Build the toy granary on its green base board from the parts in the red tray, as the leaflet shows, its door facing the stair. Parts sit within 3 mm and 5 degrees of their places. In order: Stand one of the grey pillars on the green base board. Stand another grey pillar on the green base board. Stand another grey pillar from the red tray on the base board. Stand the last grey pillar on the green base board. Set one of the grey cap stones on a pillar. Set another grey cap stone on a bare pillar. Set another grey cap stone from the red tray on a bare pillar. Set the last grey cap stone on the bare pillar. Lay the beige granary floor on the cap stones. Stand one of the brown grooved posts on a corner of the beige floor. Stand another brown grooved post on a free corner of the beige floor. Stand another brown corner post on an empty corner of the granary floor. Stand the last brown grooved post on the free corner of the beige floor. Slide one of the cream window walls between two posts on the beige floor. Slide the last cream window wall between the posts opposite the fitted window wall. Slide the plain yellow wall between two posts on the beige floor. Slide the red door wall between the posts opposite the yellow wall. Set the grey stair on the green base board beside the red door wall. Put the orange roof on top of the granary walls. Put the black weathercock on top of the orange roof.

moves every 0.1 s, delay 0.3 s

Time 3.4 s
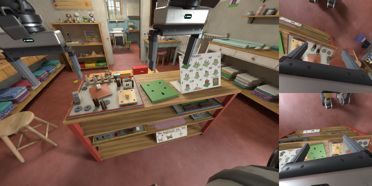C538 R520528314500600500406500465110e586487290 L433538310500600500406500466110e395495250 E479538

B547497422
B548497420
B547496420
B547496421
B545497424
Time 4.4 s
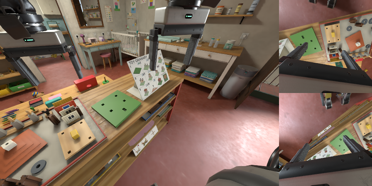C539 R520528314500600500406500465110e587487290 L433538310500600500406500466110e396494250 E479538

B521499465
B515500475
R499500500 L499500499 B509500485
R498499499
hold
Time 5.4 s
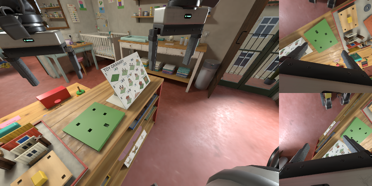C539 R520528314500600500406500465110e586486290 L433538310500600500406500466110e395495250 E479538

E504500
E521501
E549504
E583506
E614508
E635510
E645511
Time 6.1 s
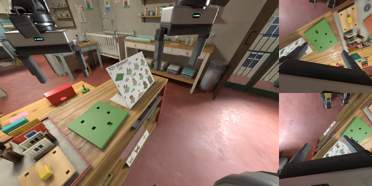C539 R526528312500600500404500473110e591486283 L440538315500600500404500473110e397494258 E484539

E641510
E625509
E597507
E561504
hold
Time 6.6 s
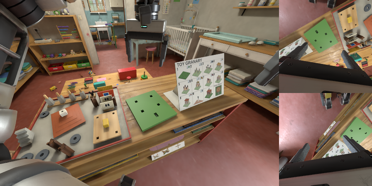C542 R575527273500600500408500540110e607485210 L510537331500600500408500540110e441493313 E523542

hold
hold
hold
hold
hold
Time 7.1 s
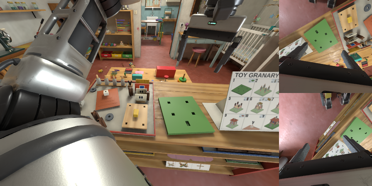C543 R587526244500600500427500568110e595484174 L545536320500600500427500568110e474493327 E543543

L494504506500499500460
L487509512501497499460
L478514521501495499460
L472518527501494499462
L467521531502492498500
L465522532502491498500e461512507
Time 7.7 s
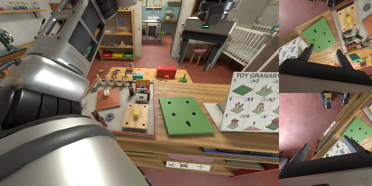C543 R587526244500600500427500569110e595484173 L542539323501600501426500567065e471494329 E543543

L464522533502491499500e462514505
L465521533503492499500e464517504
L465523533503492499500e465519502
L464522534502492499500e467519500
L464522534502491499500e469518498
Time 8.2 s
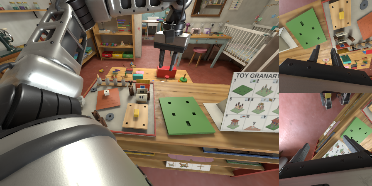C543 R587526244500600500427500569110e595484173 L523550341503600504416500555036e452501334 E543543

L464522534503491499500e470517496
L464522533503492499500
L465522533503492499500
L465523534503491500500
L464522534503491500500
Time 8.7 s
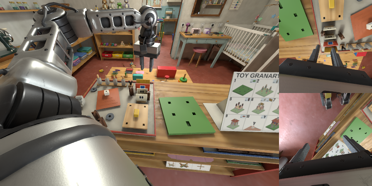C543 R587526244500600500427500569110e595484173 L504562359504599510409500541036e434511333 E543543

L464522533503491499500
L464522533503492499500
L464522533503492500500
L465522533503492500500
L467521531503492499500e495503497
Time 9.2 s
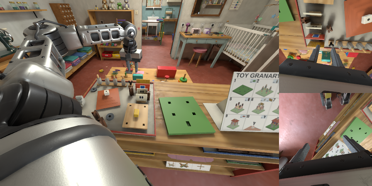C543 R587526244500600500427500569110e595484173 L487573375504599515404500527036e422521330 E543543

L471520527502493499500e498501499
L479516520502495500500e500504501
L486516512501496501500e501505501
L493512506e501501500
L499508502
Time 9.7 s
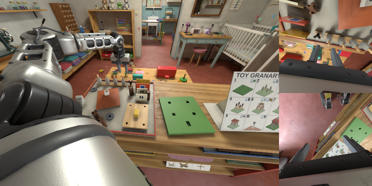C543 R587526244500600500427500569110e595484173 L469585392503598519401501513036e419524328 E543543

L501503500501500500500
hold
hold
hold
L501507500
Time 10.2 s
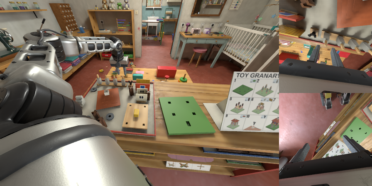C543 R587526244500600500427500569110e595484173 L465591396502598521400500509036e419525329 E543543

L501515501500500499500
L500520501
L500520500
L500516499
L500510500
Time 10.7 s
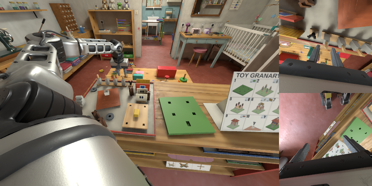C543 R587526244500600500427500569110e595484173 L465595396502598521400500509036e420526329 E543543

L500505500
hold
hold
L500500500499500500464
hold
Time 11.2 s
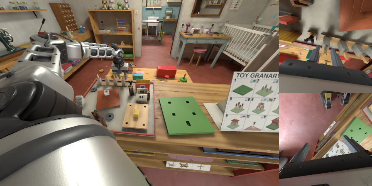C543 R587526244500600500427500569110e595484173 L465601396502598521400500509036e421527330 E543543

hold
hold
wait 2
L500493500
L500485500
L503476499
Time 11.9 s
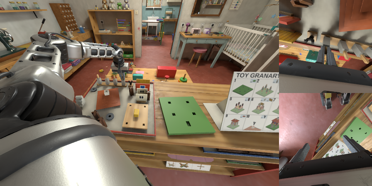C543 R587526244500600500427500569110e595484173 L465601396502598520400501509008e421527330 E543543

L508470497
L519467492500499500500
L529468487500498500500
L539474483
L545482481500499500500
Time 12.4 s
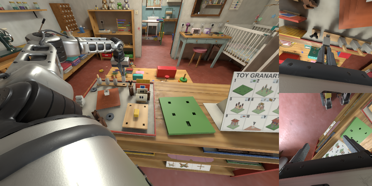C543 R587526244500600500427500569110e595484173 L467592395503598520400501509008e420525329 E543543

L547490480500498500500
L547495480500498500500
L547498480
L548500479500499500500
L548501479500498500500
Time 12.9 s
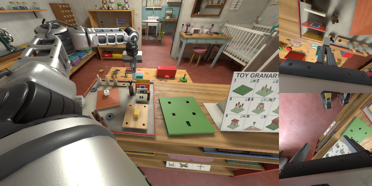C543 R587526244500600500427500569110e595484173 L490579385501598521400500506008e428520333 E543543

L548502480
L547502480500499500500
L547502480500499500500
L548502480500498499500
L548502480e543496498
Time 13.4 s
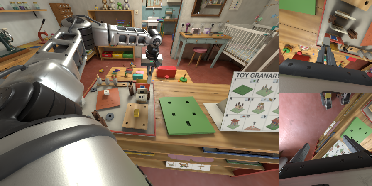C543 R587526244500600500427500569110e595484173 L513579375500598521400500503008e446517338 E543543

L547502479500499500500
L547502479500499500500
L548502480501499500500
L548502480501498500500
L547503480
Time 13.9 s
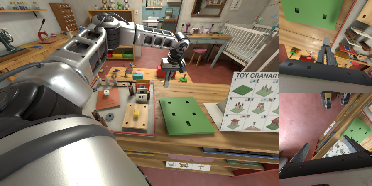C543 R587526244500600500427500569110e595484173 L542581362500598521400500500008e469516337 E543543

L546506480500499499500
L542511482500499499500
L535515485
L523518491500499500500
L512518495
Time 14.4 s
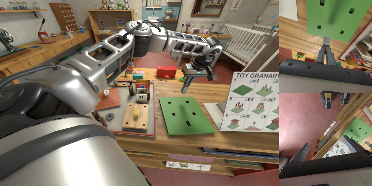C543 R587526244500600500427500569110e595484173 L567583351499598521400500497008e495519329 E543543

L505514499
L501509500
L500504500
hold
hold
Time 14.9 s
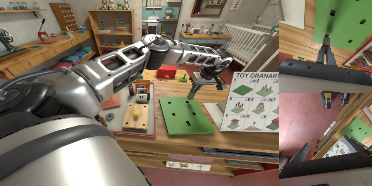C543 R587526244500600500427500569110e595484173 L576592348499598521400500496008e507526321 E543543

L499508500
L499516499500500499500
L499516499
L500510500
L500508500
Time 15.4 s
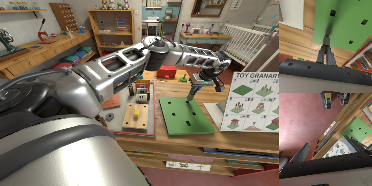C543 R587526244500600500427500569110e595484173 L576595348499598521400500496008e507527321 E543543

L500508500
L500506500
L500503500
L500501500
L500501500
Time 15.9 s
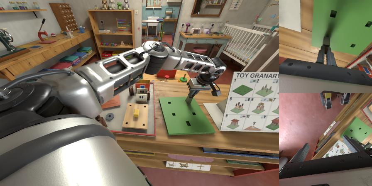C543 R587526244500600500427500569110e595484173 L576600347500598521400500496008e507531321 E543543

hold
hold
L500501500500500500515
hold
hold
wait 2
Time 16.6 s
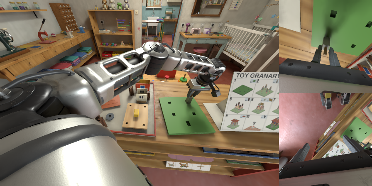C543 R587526244500600500427500569110e595484173 L576601347500598521400500496023e507531321 E543543

hold
L500491500
L498481501
L490472504
L480470508500501500500
L467478513e465479522
L455490517500502500513e456484525
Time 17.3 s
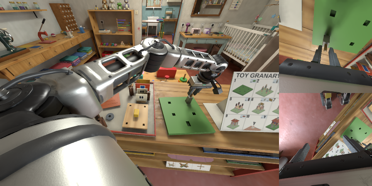C543 R587526244500600500427500569110e595484173 L575596348500598521400501496023e506529322 E543543

L450497520e452489523
L449499520499501501500e452492518
L450500519499502501500
L450500519
L450499520500501500500
